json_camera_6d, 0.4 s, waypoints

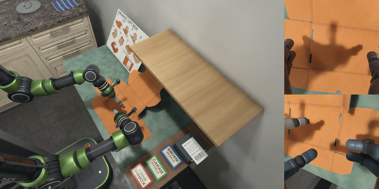R -95 135 892, -2 10 99, 74 67 -5, 46, tips 0 -32 129, 12 31 131, -12 31 131. L -158 18 981, 22 34 92, 61 69 -40, 126, tips 0 75 145, 12 -74 147, -12 -74 146. Base. Camera 925, 1 -53 -85
{"right": {"position": [-0.095, 0.135, 0.892], "rotation": [0.670, -0.736, 0.094, 0.742, 0.668, -0.052], "gripper": 0.046, "thumb": [0.000, -0.032, 0.129], "index": [0.012, 0.031, 0.131], "middle": [-0.012, 0.031, 0.131]}, "left": {"position": [-0.158, 0.018, 0.981], "rotation": [0.762, -0.645, 0.053, 0.609, 0.686, -0.398], "gripper": 0.126, "thumb": [0.000, 0.075, 0.145], "index": [0.012, -0.074, 0.147], "middle": [-0.012, -0.074, 0.146]}, "base": [0.000, 0.000, 0.000]}

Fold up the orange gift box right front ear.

{"right": {"position": [-0.125, 0.208, 0.919], "rotation": [0.672, -0.664, 0.328, 0.735, 0.654, -0.181], "gripper": 0.046, "thumb": [0.000, -0.032, 0.129], "index": [0.012, 0.031, 0.130], "middle": [-0.012, 0.031, 0.131]}, "left": {"position": [-0.149, 0.029, 1.021], "rotation": [0.790, -0.582, 0.192, 0.605, 0.690, -0.397], "gripper": 0.126, "thumb": [0.000, 0.075, 0.145], "index": [0.012, -0.074, 0.147], "middle": [-0.012, -0.074, 0.146]}, "base": [0.000, 0.000, 0.000]}
